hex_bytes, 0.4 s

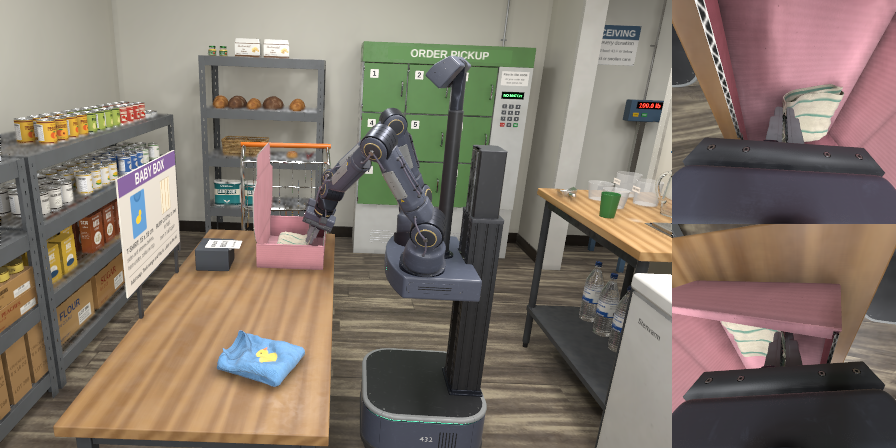R -74 622 1870, -35 91 -24, 93 36 0, 4. L -75 622 1783, -35 90 24, -93 -36 0, 4. Base. Camera 666, 1 30 95, 100 -4 0

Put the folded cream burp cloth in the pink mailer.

7F87E18098007FA808D3880682380780B7F67FBD35800800800
